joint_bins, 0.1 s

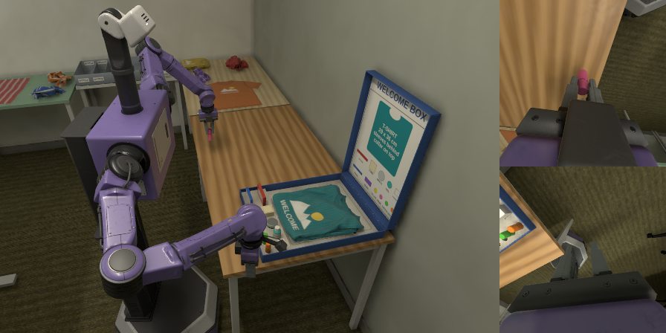R joints 54 76 115 117 46 102 13, 430 -335 203, 0 0 -100, -10 -99 0, 30. L joints 38 124 95 117 87 50 81, 212 573 154, 0 1 -100, -97 -24 0, 21. Torso joints 816. Base. Camera 428 -966 1056, 0 80 -59, 100 0 0

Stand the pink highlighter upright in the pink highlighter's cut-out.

128 128 128 128 128 128 128 81 125 126 134 137 118 130 144 50 128 128 128 128
